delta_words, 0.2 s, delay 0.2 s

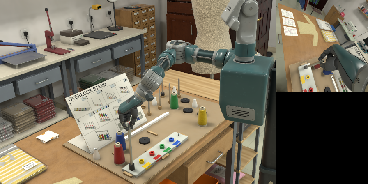R -77 697 1230, 0 100 0, -100 0 -5, 0, tips 8 39 124, 22 55 125, 6 44 70, -10 41 62, -22 41 56. Base. Camera 941, -2 40 92, 100 6 0

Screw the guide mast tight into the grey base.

R down 1 tipaway 0t512513495i497489495m500500500r500500500l501500499
